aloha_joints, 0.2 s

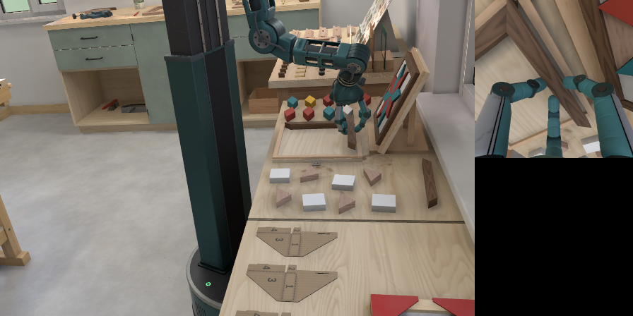R joints -10 2 81 31 -107 50, 333 101 54, 4 2 -100, 78 -63 2, 26, tips 0 -21 151, 21 12 152, -16 9 151. Torso joints 799. Base. Camera 839 -1175 635, -54 73 -43, 83 55 -11
[-0.172, 0.036, 1.408, 0.542, -1.863, 0.881, 0.17, 0.000, -0.021, 0.151, 0.021, 0.012, 0.152, -0.016, 0.009, 0.151, 0.799, 0.000, 0.000, 0.000]

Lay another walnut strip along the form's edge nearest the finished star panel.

[-0.192, 0.039, 1.379, 0.521, -1.824, 0.886, 0.08, 0.000, -0.018, 0.150, 0.011, 0.006, 0.148, -0.011, 0.006, 0.148, 0.799, 0.000, 0.000, 0.000]
